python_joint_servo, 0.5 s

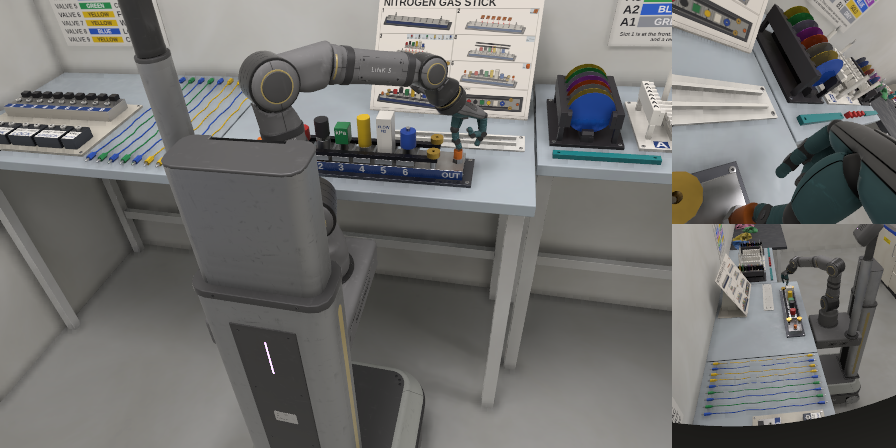R joints 75 -15 26 121 -2 37 14, 322 -279 923, 0 0 -100, 50 -86 0, 17, tips 13 18 104, 13 60 106, 5 37 62. Torso joints 388. Base. Camera -700 -324 1509, 74 27 -62, 27 -96 -9
arm.servo_j([1.305, -0.261, 0.461, 2.106, -0.028, 0.643, 0.242])
arm.gripper.move(0.017)
arm.move_thumb(0.013, 0.018, 0.104)
arm.move_index(0.013, 0.060, 0.106)
arm.move_middle(0.005, 0.037, 0.062)
torso.move(0.388)
base.move(0.000, 0.000, 0.000)

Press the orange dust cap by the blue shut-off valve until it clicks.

arm.servo_j([1.300, -0.271, 0.454, 2.111, -0.025, 0.643, 0.239])
arm.gripper.move(0.018)
arm.move_thumb(0.012, 0.018, 0.105)
arm.move_index(0.013, 0.060, 0.105)
torso.move(0.387)
